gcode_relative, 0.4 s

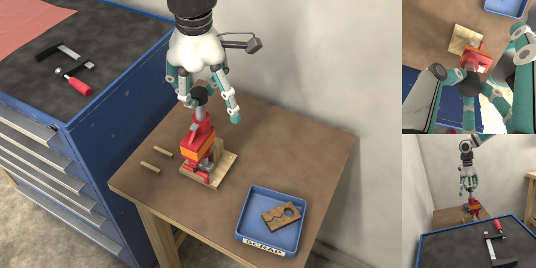R 647 -11 1047, 0 0 -100, -96 26 0, 26, tips 0 -19 146, 89 -29 145, 13 18 146, -12 17 146, -89 -29 145. Base. Camera 338 -395 1504, 40 51 -76, 74 -67 -5

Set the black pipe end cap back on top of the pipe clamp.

G91 G1 X0.3 Y-0.7 Z-0.3 A0.0 B0.2 C-15.3 S10.8
